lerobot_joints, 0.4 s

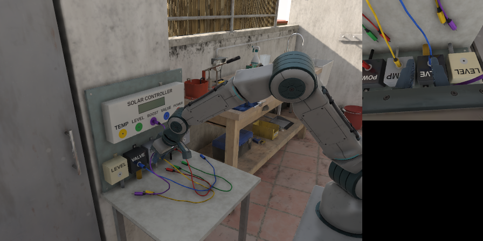R joints -48 35 -36 98 11 23 19, 668 181 144, 55 -6 -83, 10 100 -1, 28. Torso joints 474. Base. Camera 97 787 637, 56 -74 -38, -80 -59 -3
{"j1.pos": -47.8, "j2.pos": 34.6, "j3.pos": -36.0, "j4.pos": 97.7, "j5.pos": 10.7, "j6.pos": 22.8, "j7.pos": 18.9, "grip.pos": 26, "t1.pos": 474.2, "forward.pos": 0.0, "left.pos": 0.0, "turn_left.pos": 0.0}

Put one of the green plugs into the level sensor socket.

{"j1.pos": -45.6, "j2.pos": 29.1, "j3.pos": -35.3, "j4.pos": 106.8, "j5.pos": 9.7, "j6.pos": 17.6, "j7.pos": 15.3, "grip.pos": 26, "t1.pos": 474.2, "forward.pos": -0.2, "left.pos": 0.0, "turn_left.pos": 0.0}
